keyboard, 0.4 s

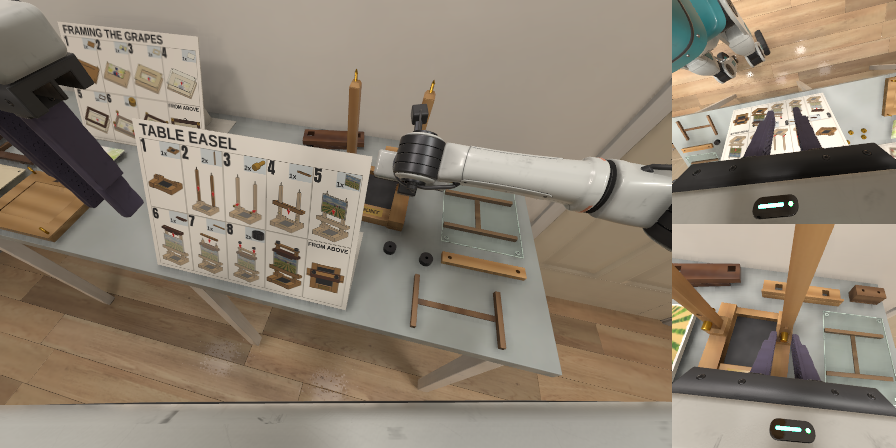R 163 454 459, 18 77 62, 96 0 -29, 28. L -240 218 194, 0 100 0, -96 0 29, 34. Base. Head 0 54. Camera 541, 0 81 59, 100 0 0

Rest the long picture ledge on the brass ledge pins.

R> d2 r47 s44 k2 q4
